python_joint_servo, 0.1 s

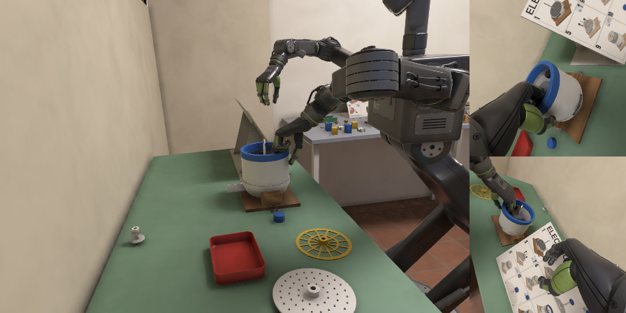R joints 138 63 -123 113 112 -55 0, 445 -221 271, 0 1 -100, 72 69 1, 32, tips 15 23 124, 23 70 125, 6 70 125, -10 40 66, -22 39 59. L joints 106 38 -110 133 47 -75 77, 426 98 133, 16 19 -97, -91 40 -7, 11, tips 15 -33 124, 24 -61 125, 6 -57 125, -10 -40 65, -22 -39 60. Torso joints 397. Base. Camera 535 1030 457, 5 -95 -31, -100 -3 -7
right.servo_j([2.400, 1.104, -2.141, 1.967, 1.960, -0.961, 0.008])
right.gripper.move(0.032)
right.move_thumb(0.015, 0.023, 0.124)
right.move_index(0.023, 0.070, 0.125)
right.move_middle(0.006, 0.070, 0.125)
right.move_ring(-0.010, 0.040, 0.066)
right.move_little(-0.022, 0.039, 0.059)
left.servo_j([1.841, 0.661, -1.925, 2.313, 0.821, -1.306, 1.339])
left.gripper.move(0.011)
left.move_thumb(0.015, -0.033, 0.124)
left.move_index(0.024, -0.061, 0.125)
left.move_middle(0.006, -0.057, 0.125)
left.move_ring(-0.010, -0.040, 0.065)
left.move_little(-0.022, -0.039, 0.060)
torso.move(0.397)
base.move(0.000, 0.000, 0.000)

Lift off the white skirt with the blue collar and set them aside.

right.move_little(-0.021, 0.039, 0.059)
left.servo_j([1.839, 0.661, -1.927, 2.311, 0.822, -1.303, 1.338])
left.gripper.move(0.005)
left.move_thumb(0.015, -0.037, 0.124)
left.move_index(0.024, -0.057, 0.125)
left.move_middle(0.006, -0.052, 0.125)
left.move_ring(-0.010, -0.040, 0.066)
